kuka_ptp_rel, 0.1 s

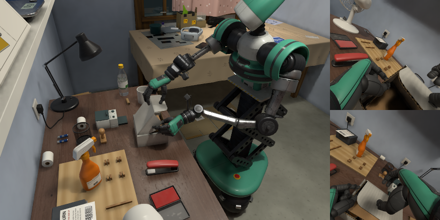R joints 65 14 -51 95 12 -91 58, 616 -11 215, 20 3 -98, 97 -13 19, 45, tips 16 18 124, 24 78 125, 6 78 125, -10 40 66, -21 39 60. L joints 27 14 -38 95 -38 -46 141, 643 49 117, 76 -58 -29, -60 -80 0, 0, tips 15 -40 124, 16 -54 125, 6 -45 63, -10 -43 56, -22 -42 51. Torso joints 212. Base. Camera 966 831 821, -35 -73 -58, -90 43 0

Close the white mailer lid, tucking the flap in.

R: PTP_REL {A1 0.04, A2 -0.54, A3 0.51, A4 -2.19, A5 1.25, A6 0.64, A7 -0.78}
R: GRIP(48.5)
L: PTP_REL {A1 -0.03, A2 0.01, A3 0.00, A4 0.05, A5 -0.01, A6 -0.02, A7 -0.01}
